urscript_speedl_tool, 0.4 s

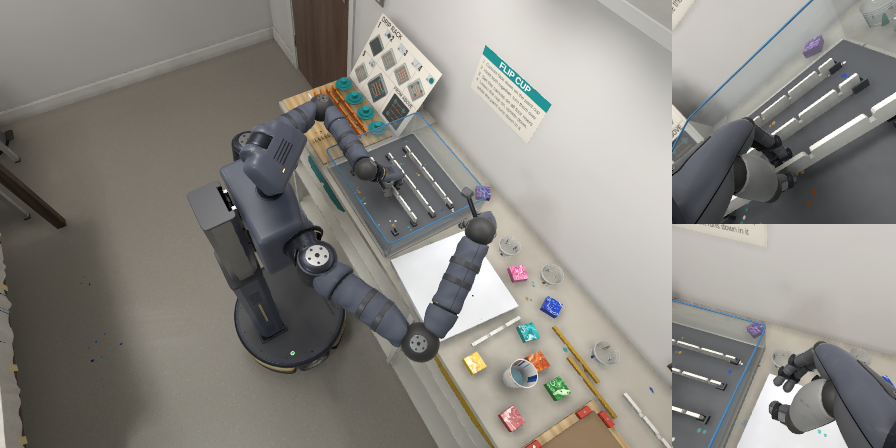R 391 1056 607, -28 89 36, 91 12 40, 18, tips 15 30 124, 23 63 126, 6 63 126, -10 40 66, -21 39 60. L 207 1234 860, 8 99 7, -86 10 -50, 2, tips 15 -38 124, 24 -54 126, 6 -55 125, -10 -43 56, -22 -42 51. Base. Camera 1274, 0 87 50, 100 0 0

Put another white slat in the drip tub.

speedl(in_tool([0.000, 0.000, 0.000, 0.00, 0.00, 0.00]), a=5) # right
rq_move(207) # right
set_thumb([0.000, 0.000, 0.000]) # right
set_index([0.000, 0.000, 0.000]) # right
set_middle([0.000, 0.000, 0.000]) # right
set_ring([0.000, 0.000, 0.000]) # right
set_little([0.000, 0.000, 0.000]) # right
speedl(in_tool([0.000, 0.005, 0.021, 0.00, 0.00, 0.00]), a=5) # left
rq_move(255) # left
set_thumb([0.000, 0.000, 0.000]) # left
set_index([0.000, 0.000, 0.000]) # left
set_middle([0.000, 0.000, 0.000]) # left
set_ring([0.000, 0.000, 0.000]) # left
set_little([0.000, 0.000, 0.000]) # left
set_base([0.000, 0.000, 0.000])
